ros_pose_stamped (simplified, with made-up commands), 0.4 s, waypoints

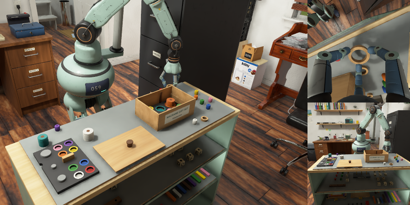R 301 336 843, 0 0 -100, 77 64 1, 49, tips 0 -32 146, 29 16 146, -29 17 146. Base. Camera 1259 -538 1506, -67 53 -52, 59 81 6
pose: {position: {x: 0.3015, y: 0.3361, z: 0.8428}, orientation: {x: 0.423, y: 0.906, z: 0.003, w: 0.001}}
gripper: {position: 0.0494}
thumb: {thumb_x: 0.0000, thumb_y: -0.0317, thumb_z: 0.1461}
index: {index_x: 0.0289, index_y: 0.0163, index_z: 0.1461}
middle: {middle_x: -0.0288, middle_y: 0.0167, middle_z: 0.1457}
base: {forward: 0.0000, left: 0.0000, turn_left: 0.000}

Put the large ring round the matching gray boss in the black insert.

pose: {position: {x: 0.3135, y: 0.2836, z: 0.9068}, orientation: {x: 0.423, y: 0.906, z: 0.003, w: 0.001}}
gripper: {position: 0.0349}
thumb: {thumb_x: 0.0000, thumb_y: -0.0222, thumb_z: 0.1433}
index: {index_x: 0.0163, index_y: 0.0095, index_z: 0.1423}
middle: {middle_x: -0.0172, middle_y: 0.0099, middle_z: 0.1420}
base: {forward: -0.0001, left: -0.0002, turn_left: 0.000}
